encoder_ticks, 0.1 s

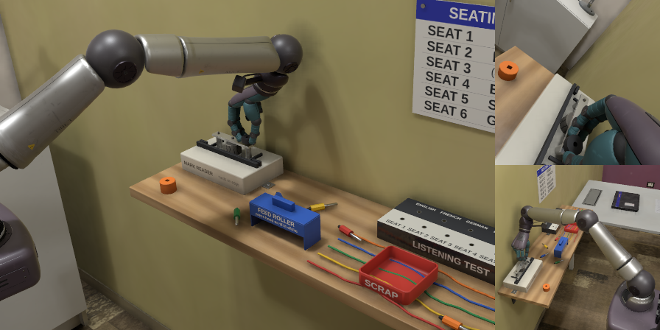R joints 18 60 17 42 21 88 -107, 667 -21 98, 0 0 -100, -10 99 0, 18, tips 17 30 124, 24 63 125, 6 64 125, -10 43 56, -22 42 51. Torso joints 646. Base. Camera -115 -1101 701, 52 72 -45, 79 -61 -8
2253,2734,2241,2531,2287,3048,834,18,17,30,124,24,63,125,6,64,125,-10,43,56,-22,42,51,646,0,0,2048

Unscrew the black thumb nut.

2257,2720,2239,2557,2296,3019,855,4,16,33,124,24,62,125,6,63,125,-11,42,56,-22,42,51,646,0,0,2048
